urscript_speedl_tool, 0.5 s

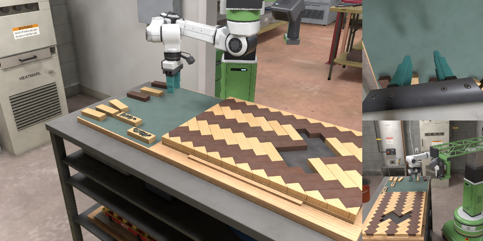R -40 523 1338, 0 100 0, -41 0 -91, 46. Base. Camera 618, -1 45 89, 100 2 0

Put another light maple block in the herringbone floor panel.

speedl(in_tool([-0.205, -0.085, 0.017, 0.00, -0.02, 0.23]), a=5)
rq_move(129)
set_base([0.000, 0.000, 0.000])
